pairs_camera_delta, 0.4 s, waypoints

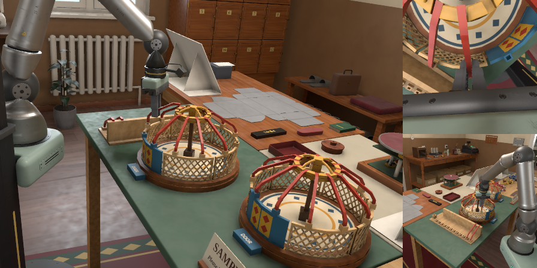R -147 -69 1272, -4 93 37, -27 35 -90, 6. Base. Camera 596, 10 -91 -39

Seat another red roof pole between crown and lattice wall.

position x=-1 y=+3 z=+1 rotation rx=+0.0 ry=+0.0 rz=+0.1 grip=-6 | base forward=+0 left=+0 turn_left=+0.0
